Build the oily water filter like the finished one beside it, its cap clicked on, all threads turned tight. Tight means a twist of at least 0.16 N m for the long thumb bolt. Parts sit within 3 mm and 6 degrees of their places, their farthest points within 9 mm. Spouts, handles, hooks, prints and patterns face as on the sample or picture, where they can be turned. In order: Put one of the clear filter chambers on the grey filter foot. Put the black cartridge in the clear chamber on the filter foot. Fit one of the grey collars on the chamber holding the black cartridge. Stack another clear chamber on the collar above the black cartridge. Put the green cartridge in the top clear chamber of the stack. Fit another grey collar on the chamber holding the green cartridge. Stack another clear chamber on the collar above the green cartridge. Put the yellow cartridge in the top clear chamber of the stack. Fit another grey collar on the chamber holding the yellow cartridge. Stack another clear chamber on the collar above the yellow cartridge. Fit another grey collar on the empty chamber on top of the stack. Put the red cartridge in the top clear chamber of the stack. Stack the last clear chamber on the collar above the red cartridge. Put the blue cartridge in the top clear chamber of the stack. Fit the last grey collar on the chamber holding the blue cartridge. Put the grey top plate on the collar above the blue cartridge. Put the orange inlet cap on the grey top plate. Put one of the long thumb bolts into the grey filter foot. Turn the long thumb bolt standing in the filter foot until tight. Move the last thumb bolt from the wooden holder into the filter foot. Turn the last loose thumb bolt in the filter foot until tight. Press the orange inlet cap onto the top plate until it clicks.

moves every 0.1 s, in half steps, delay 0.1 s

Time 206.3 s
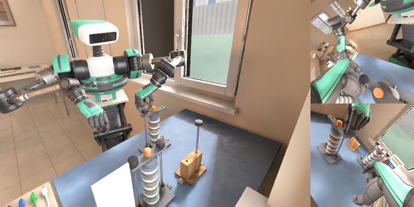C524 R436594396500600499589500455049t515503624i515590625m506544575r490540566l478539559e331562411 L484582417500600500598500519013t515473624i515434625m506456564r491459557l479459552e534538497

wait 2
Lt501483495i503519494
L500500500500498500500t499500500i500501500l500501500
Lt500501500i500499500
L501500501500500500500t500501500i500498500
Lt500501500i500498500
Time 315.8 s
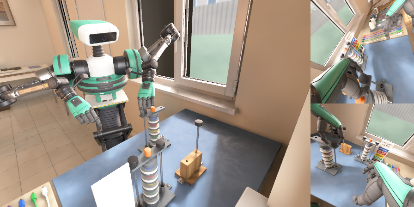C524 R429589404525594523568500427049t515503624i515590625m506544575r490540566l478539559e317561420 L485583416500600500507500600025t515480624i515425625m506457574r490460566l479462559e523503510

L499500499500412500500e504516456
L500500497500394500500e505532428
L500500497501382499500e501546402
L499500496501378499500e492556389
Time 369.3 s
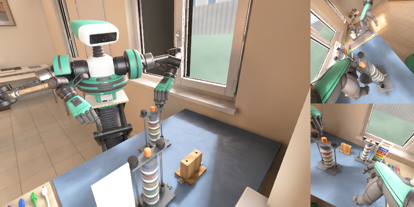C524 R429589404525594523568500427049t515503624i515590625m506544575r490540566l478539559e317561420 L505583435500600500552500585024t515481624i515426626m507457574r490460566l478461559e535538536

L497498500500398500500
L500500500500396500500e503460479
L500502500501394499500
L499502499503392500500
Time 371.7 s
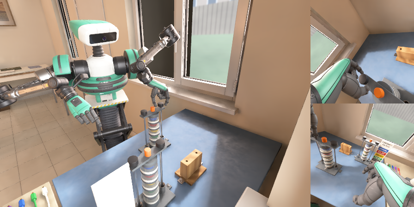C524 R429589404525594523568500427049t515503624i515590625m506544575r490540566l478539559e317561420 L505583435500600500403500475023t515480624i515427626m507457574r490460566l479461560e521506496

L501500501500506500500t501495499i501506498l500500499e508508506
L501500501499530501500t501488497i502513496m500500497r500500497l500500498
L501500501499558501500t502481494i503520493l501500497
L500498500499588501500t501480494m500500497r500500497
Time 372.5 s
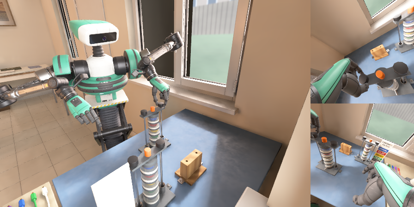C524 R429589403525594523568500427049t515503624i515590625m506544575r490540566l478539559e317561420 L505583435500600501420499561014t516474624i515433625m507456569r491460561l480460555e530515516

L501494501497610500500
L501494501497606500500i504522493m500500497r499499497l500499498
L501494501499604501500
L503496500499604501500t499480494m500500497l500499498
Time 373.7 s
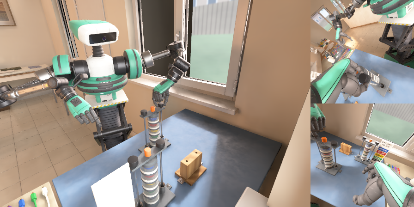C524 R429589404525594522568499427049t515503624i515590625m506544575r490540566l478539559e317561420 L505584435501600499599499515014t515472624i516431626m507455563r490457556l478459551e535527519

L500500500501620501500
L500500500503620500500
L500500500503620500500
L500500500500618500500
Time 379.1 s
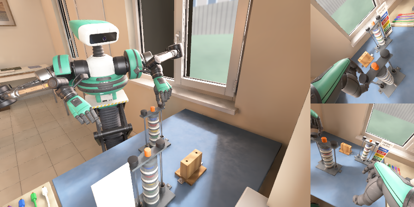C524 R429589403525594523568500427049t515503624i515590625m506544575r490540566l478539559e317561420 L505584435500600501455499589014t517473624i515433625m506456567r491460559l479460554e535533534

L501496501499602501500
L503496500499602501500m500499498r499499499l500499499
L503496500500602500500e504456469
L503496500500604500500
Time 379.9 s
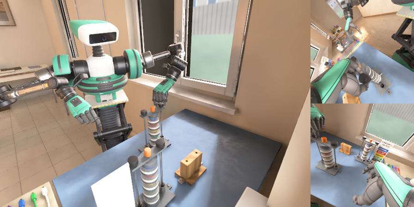C524 R429589404525594522568499427049t515503624i515590625m506544575r490540566l478539559e317561420 L505584435501600500590499543014t516472624i516431625m506455563r490458556l478458551e535528524

L500500500503620503500
L500500500501620501500
L500500500503620500500
L499500501501618499500
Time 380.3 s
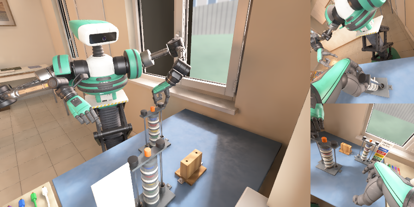C524 R429589404525594522568500427049t515503624i515590625m506544575r490540566l478539559e317561420 L505584435500600499592500461014t514472624i516431625m506455562r490458556l478458551e531522502

L499500501501616499500
L500500503501600501500t503483495i502523493r500499500
L501500501501578501500t503487496i502517495
L501500501500544500500t501495499i501505499
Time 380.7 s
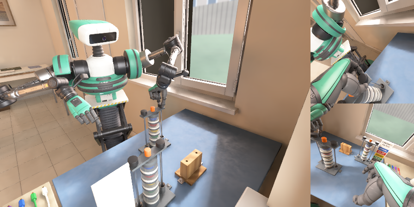C524 R429589403525594523568500427049t515503624i515590625m506544575r490540566l478539559e317561420 L505584435500600500536500407014t514473624i516433625m506455562r490458556l478458551e525520488

Lt499499500i501499500r500501500
Lt499500500i500498500
L500500500500492500500t499500500i500497500
L500500500500468500500t500501500i501497500
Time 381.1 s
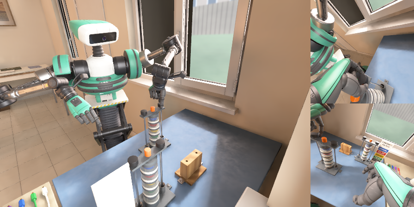C524 R429589404525594523568499427049t515503624i515590625m506544575r490540566l478539559e317561420 L505584435500600500517500402017t514475624i516431625m506455562r490458556l478458551e524519486

L500500500500442500500t501506500i501495500m500501502r500500501l500501501
L501500501500412500500i500496500m500501505r500502503
L501498501500392500500t501504500i499498500m500501506r500501506l500501504
L501498501500382500500t501501500m500500506r500501504
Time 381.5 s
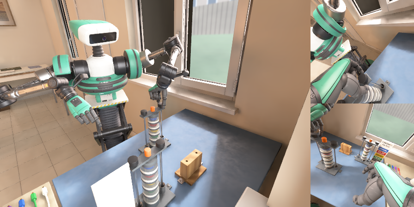C524 R429589404525594523568500427049t515503624i515590625m506544575r490540566l478539559e317561420 L505584435500600500544500410022t514478624i516427625m506455563r490458557l478459551e527520490

L501498501500382500500m500500506r500500503l501501506
L500498500500380500500m500501505r500500502
L500496500499380501500r500500502l501501504
L500496503499382501500m500500502r500500502
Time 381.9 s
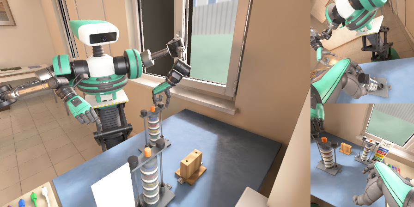C524 R429589404525594523568500427049t515503624i515590625m506544575r490540566l478539559e317561420 L506584435501600500598499482025t515481624i515426625m506456572r490460562l478461557e533523507

L500498503499384501500r500500502
L499498501499388501500r500500502
L497496500499394501500r500500502
L497496500500396500500
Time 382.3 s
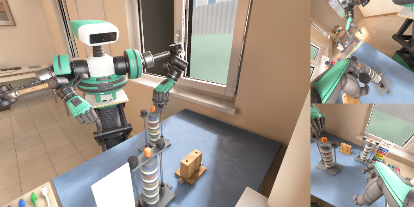C524 R429589404525594523568500427049t515503624i515590625m506544575r490540566l478539559e317561420 L506584435500600500580500561025t515481624i515426625m506456574r490460565l479461559e535531529

L497498500500398500500
L497498500500398500500
L500498500500398500500
L500500500501396499500e501452477
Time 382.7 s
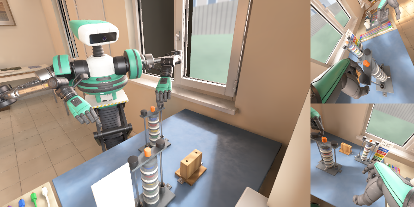C524 R429589404525594523568500427049t515503624i515590625m506544575r490540566l478539559e317561420 L505584435499600500519500598025t515481624i515426625m506456574r490460566l479461559e535543539

L500502500501394499500
L500502500503392500500
L499500499503388500500e474368397
L499502499501384499500
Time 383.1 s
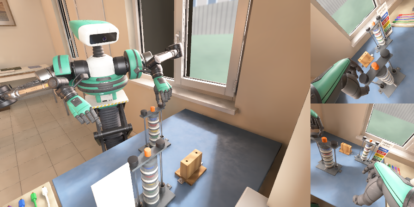C524 R429589404525594522568500427049t515503624i515590625m506544575r490540566l478539559e317561420 L505584435499600500446500584025t515481624i515426625m506456574r490460566l479461559e534527531

L499502499501382499500
L501500499501382499500
L500500497500396500500e460470402
L499500499500418500500e481502428
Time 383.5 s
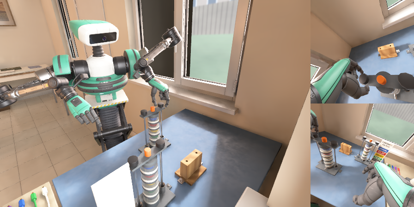C524 R429589404525594522568500427049t515503624i515590625m506544575r490540566l478539559e317561420 L505584435500600500402500518025t515481624i515426625m506456574r490460566l479461559e524507506

L500500500501450501500
L501500501
hold
hold
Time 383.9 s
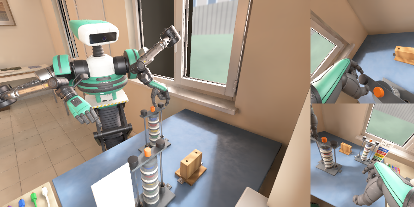C524 R429589404525594523568500427049t515503624i515590625m506544575r490540566l478539559e317560420 L505584435500600500402500478025t515481624i515426625m506456574r490460566l479461559e522507496

Lt500498500i500502500
L500500500500502500500t500492500i500507500
Lt500488500i500511500
L501498501500506500500t500497500i500503500
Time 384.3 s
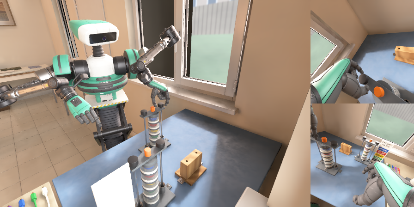C524 R429589404525594523568500427049t515503624i515590625m506544575r490540566l478539559e317560420 L505584435500600500402500479021t515478624i515428625m506456574r490460566l479461559e522507496

L501498501500530500500t501487497i501512497m500500498r500500498l500500499
L501500501500556500500t503474491i504524491m500500497r500500497l500500497
L500498503499586501500t503466486i505531487m500500497l501500497e536528576
L501498501499604501500m500500497r500500497
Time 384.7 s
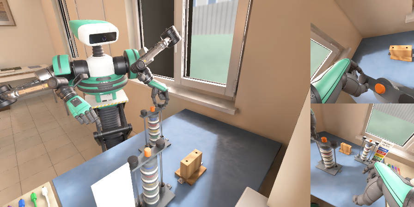C524 R429589403525594523568500427049t515503624i515590625m506544575r490540566l478539559e317560420 L505584435500600500400500499014t516474625i515433625m506456572r490460564l479461558e524507501

L501496501497614500500t503465486i505533486m500500497r500500497l501499498
L501496501497616500500m500500497l501500498
L501496501497612500500m500500497r500500497l500500498e532626616
L501494501497608500500t501466486m500500497l500500498
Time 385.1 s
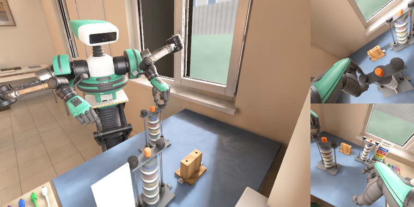C524 R429589403525594523568500427049t515503624i515590625m506544575r490540566l478539559e317560420 L505584435500600501428499569013t517473624i515433625m506456569r490460561l479460555e533521523

L501494501497606500500m500500497r500500497l500500498
L501494501497606500500
L503494500499606501500i506534485m500500497r499499498l500499498
L503496500499604501500
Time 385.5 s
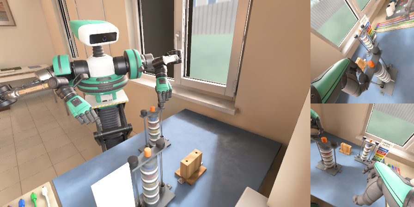C524 R429589403525594523568500427049t515503624i515590625m506544575r490540566l478539559e317561420 L505584435500600501496499600013t517472624i515432625m507456565r491460558l479461553e535542538

L503496500499604501500
L504496502501604501500t501467486m500499499r500498499l500499499
L503496500501606501500e502432428
L503498500501610501500
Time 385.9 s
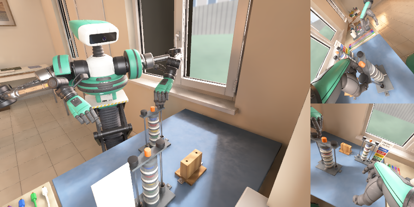C524 R429589403525594522568499427049t515503624i515590625m506544575r490540566l478539559e317561420 L505584435501600500566499575013t515471624i517432626m507456563r490459557l479459551e535535533

L503498500500616503500
L501498499501618501500
L500498500501618501500t506469487l500499500
L500498500500616500500
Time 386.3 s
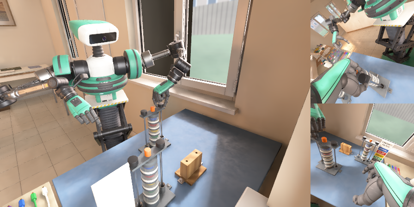C524 R429589404525594522568499427049t515503624i515590625m506544575r490540566l478539559e317561420 L505584435500600499600500505013t512471624i517432626m507455562r490458556l478459551e534525514

L500500500500618500500
L500500503501618499500
L500500503501612499500
L501500501501596499500t499468487
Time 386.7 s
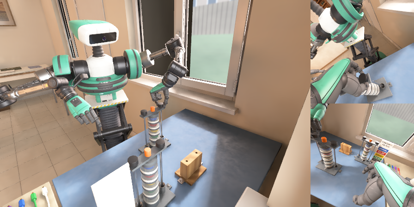C524 R429589403525594523568500427049t515503624i515590625m506544575r490540566l478539559e317561420 L505584434500600499571499430013t519472624i516432625m507455562r490458556l478458551e529521494

L503500503501572499500
L503500503501540499500t494468487
hold
Lt493468487
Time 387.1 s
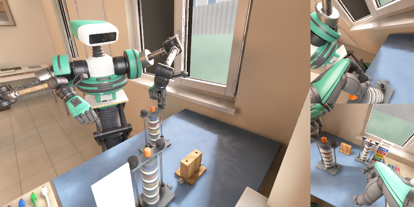C524 R429589404525594523568499427049t515503624i515590625m506544575r490540566l478539559e317561420 L505584435500600499528500404012t523471624i515433625m507455562r490458556l478458551e525520487

hold
Lt492468487
hold
Lt496479493i504523492
Lt499495499i501506499
Lt501501500i500499500
Lt500501500i499499500
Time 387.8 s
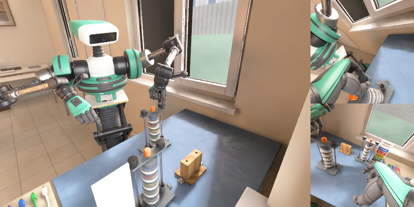C524 R429589404525594523568500427049t515503624i515590625m506544575r490540566l478539559e317561420 L505584435500600500527500404014t523473624i516433625m507455562r490458556l478458551e525520487

Lt499501500i500498500
Lt499502500i500498500
L500500500500494500500t497508500i500493500m500501503r500501502l500501501
L500498500500480500500t495509500i500493500m500501507r500503503l501503503
L501498501500464500500t495506500i500496500m500501509r500502506l500501504
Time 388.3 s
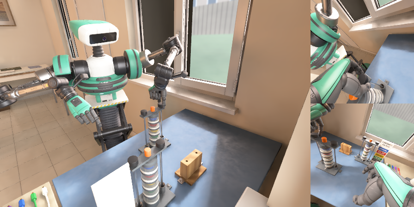C524 R429589404525594523568500427049t515503624i515590625m506544575r490540566l478539559e317561420 L505584435500600500530500404022t521478624i515427626m507456564r490458557l478459551e525520487

L501498501500444500500t496502500m500501507r500501504l500501503
L500500500500432500500t497500500m500500505r500500503l501501505
L500500500500432500500r500500502
L500500500500442500500r500500502l501501504
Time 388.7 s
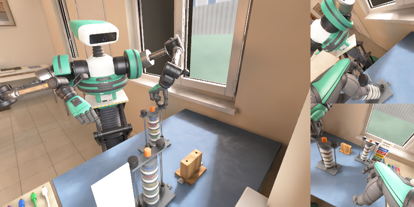C524 R429589404525594523568500427049t515503624i515590625m506544575r490540566l478539559e317561420 L505584435500600500565500424026t516482624i515424626m507457573r490460562l479461557e527521491

L500498500500460500500r500500502
L500498500500476500500r500500502
Lr500500502
hold
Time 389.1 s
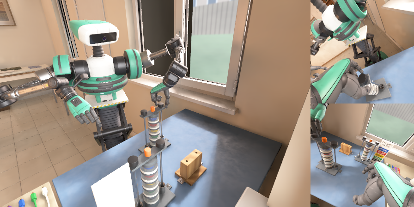C524 R429589404525594523568500427049t515503624i515590625m506544575r490540566l478539559e317561420 L505584435500600500582500443027t516482624i515424626m507456574r490460565l479461559e530522497

hold
hold
Lm500500501
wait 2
L499498501500492500500
L496496501500486500500t500497500i500503500
L497496500500488500500t500492500i500509500
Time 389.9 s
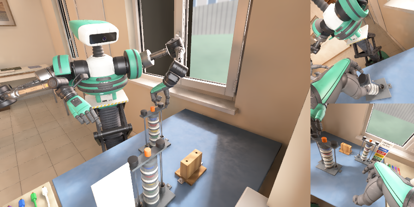C524 R429589404525594523568500427049t515503624i515590625m506544575r490540566l478539559e317561420 L505584435500600500584500446026t516482624i515424626m507457575r490460566l479461560e530522497

Lt499488500i500512500
L500500500t499492500i500508500
Lt500492498i501509498m500500499r500500499l500499499
Lt502479493i503521492m500500497r500500497l500500498
L500500500500504500500t503467487i505532486l501500497
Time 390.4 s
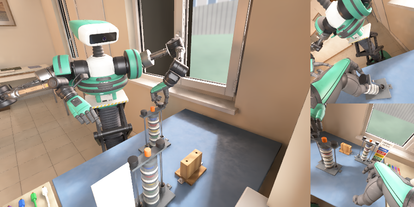C524 R429589404525594523568500427049t515503624i515590625m506544575r490540566l478539559e317561420 L505584435500600500586500449015t515475625i515433626m507456574r490460565l479461559e530522499

L500500500500526500500t503467487i505531486m500500497r500500497l501500497
L500500500499550501500t503468488i505530487m500500497r500500497
L499500501500564500500t502468487i504532486m500500497r500500497l500500497
L500500503500564500500t500466486i506533485m500500497r500500497
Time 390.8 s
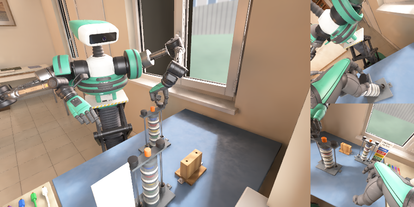C524 R429589403525594523568500427049t515503624i515590625m506544575r490540566l478539559e317561420 L505584434499600500572500431013t520473624i515434625m507456570r490460561l479461556e529522495

L500500503500542500500t496467486m500500497r500500497l500499498
Lt493468487m500500497l500499498
hold
Lt490468487m500500497r500499498l500499498
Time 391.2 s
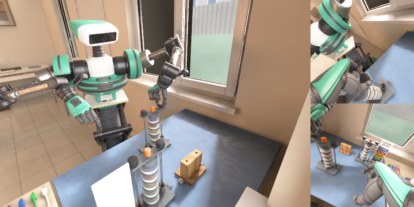C524 R429589403525594523568500427049t515503624i515590625m506544575r490540566l478539559e317561420 L504584434499600500554500416012t525472624i515434625m507456566r490460558l479460553e527521490

hold
Lt489468487i507534485m500499498l500499499
Lt488468487r499498499l500499499
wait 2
Lt495483495i503518494
Lt501500500i500501500r501501500
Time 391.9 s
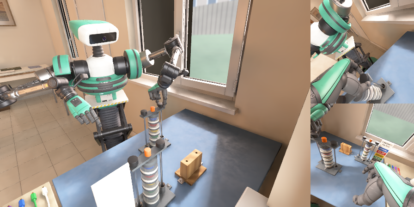C524 R429589403525594523568500427049t515503624i515590625m506544575r490540566l478539559e317561420 L504584434499600500555500416013t524473624i515434625m507455563r490458556l478458551e527521490

Lt500501500i500499500
Lt500501500i500499500
Lt500501500i500498500
L500496500t500502500i500498500
L500474500500498500500t496509500i500492500m500501504r500502502l500501501
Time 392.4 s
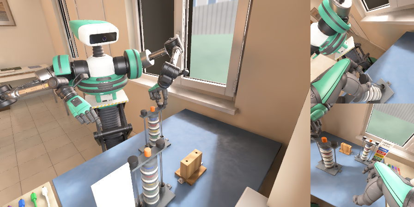C524 R429589404525594523568500427049t515503624i515590625m506544575r490540566l478539559e317561420 L505584435500600500554500416017t524475624i515431625m507455563r491459556l478458551e527521490

L499452499500492500500t493508500m500500506r499501506l500502505
L493454493500464500500t493506500m500500506r499501505l500502504
L485468486500432500500t495501500m499500506l501501506
L482484484501414499500t497500500m499501505r500499504
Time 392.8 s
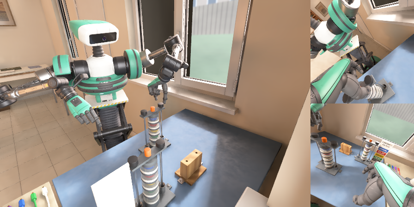C524 R429589404525594523568499427049t515503624i515590625m506544575r490540566l478539559e317561420 L504576434500600500567500426028t518483624i515424625m507456569r490460561l478461555e527519492

L481494482500408500500l501500504
L481500482500408500500m500500502r500499503l500500502
L481498482499406501500t499500500r500500502
L481498482499406501500
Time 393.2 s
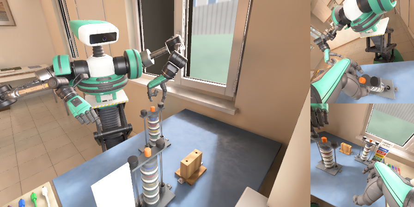C524 R429589404525594523568500427049t515503624i515590625m506544575r490540566l478539559e317561420 L500575430501600500598499481028t516483624i515423625m506457574r490459565l479461559e530519501

L482498484499408501500
L482498484500412500500
L484498485500420500500
L486500488497440500500
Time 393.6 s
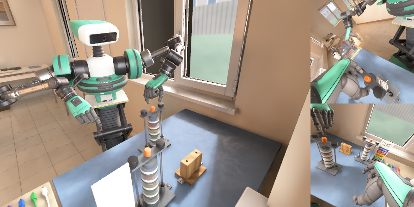C524 R429589404525594523568500427049t515503624i515590625m506544575r490540566l478539559e317561420 L496575426500600501590500544028t515483624i515423625m506456574r490460566l479461559e532519513

L490500492497462500500
L496500496499480501500
hold
L500500500500500500500
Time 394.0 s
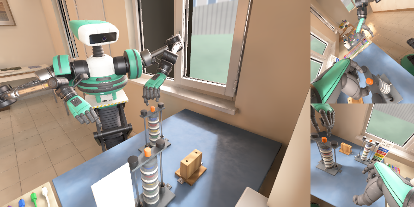C524 R429589404525594523568500427049t515503624i515590625m506544575r490540566l478539559e317561420 L495575425499600500576501565028t515483624i515423625m506456574r490460566l479461559e532518519

hold
hold
Lt516492501i501492500m500501504r500500502
Lt540473494i502467495m499491530r500502515l501502505
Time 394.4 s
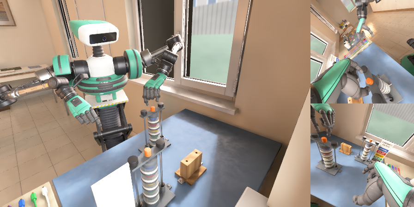C524 R429589404525594523568500427049t515503624i515590625m506544575r490540566l478539559e317561420 L495575425500600500576500565028t515483624i515423625m506457574r490460566l479461559e532518519

Lt552452478i507450485m497449551r496477547l497494529
Lt537437461i508446473m498404532r492426548l487459544
Lt502436455i509470481m499406501r492396513l479422523
Lt486457468i506486489r496419485l482428499
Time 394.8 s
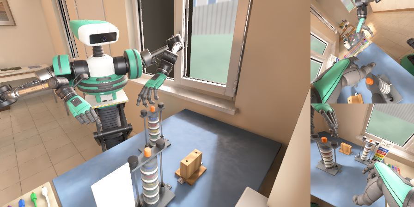C524 R429589404525594523568500427049t515503624i515590625m506544575r490540566l478539559e317561420 L495575425500600500576500565032t570439605i520374612m504409627r486438614l476454590e532518519

Lt488483488i503494494r501472486l495457484
Lt496500502i498506506m500500499r501498498l500490493
Lt497515511i491536524m500542517r501526515l501504503
Lt488528513i490570528m501588501r503568511l507540515
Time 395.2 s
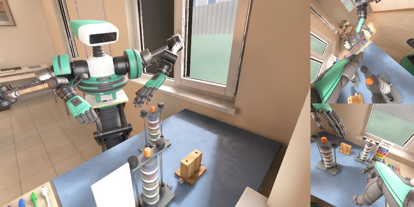C524 R429589404525594523568500427049t515503624i515590625m506544575r490540566l478539559e317561420 L495575425500600500576500565025t560400577i524363604m504356611r483363605l459382590e532518519

Lt476540508i495577516m502593465r506591477l515572495
Lt469543495i500557502m502558454r506569451l516568467
Lt476531495l506539460
Lt487516494i500510498m501503491l505509475
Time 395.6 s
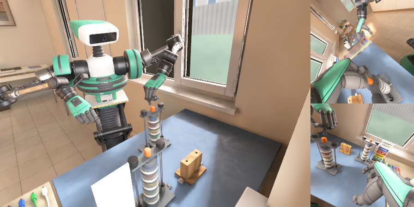C524 R429589404525594523568500427049t515503624i515590625m506544575r490540566l478539559e317561420 L495575425500600500576500565000t531444585i517445627m506456583r489459580l472460577e532518519

Li500505499m500501494r501501493l504500490
L500502503t498502498i500503499m500500495r500500496
L504514504i500502499l501499497
L507526505t498502499i500501500
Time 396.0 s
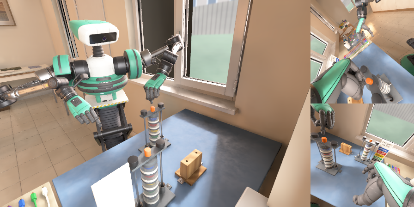C524 R429589404525594523568500427049t515503624i515590625m506544575r490540566l478539559e317561420 L495575425500600500576500565000t523454581i517451625m506457576r490460568l478462561e532518519

L506526503
L503520503
L500516503
L499518501
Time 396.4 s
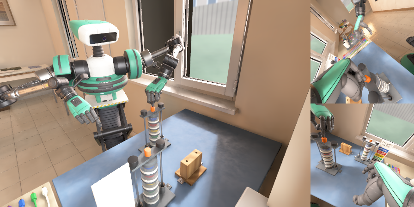C524 R429589404525594523568500427049t515503624i515590625m506544575r490540566l478539559e317561420 L496579425499600500576501565000t521456580i517452624m506457575r490460567l478461560e533520519

L501524501
L503526503
L504526502
Li499495502
